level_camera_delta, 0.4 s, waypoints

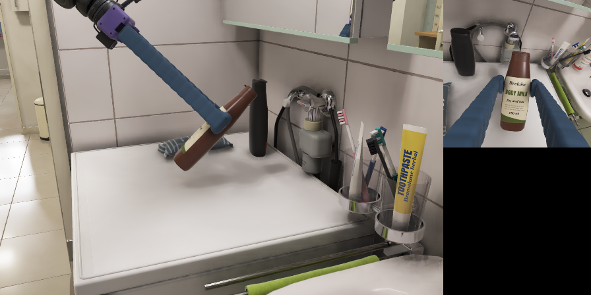R -13 247 871, 72 68 -12, 2 -19 -98, 76. Camera 404, 0 34 94, 100 1 0

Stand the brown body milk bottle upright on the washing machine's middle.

R472487510504507460490
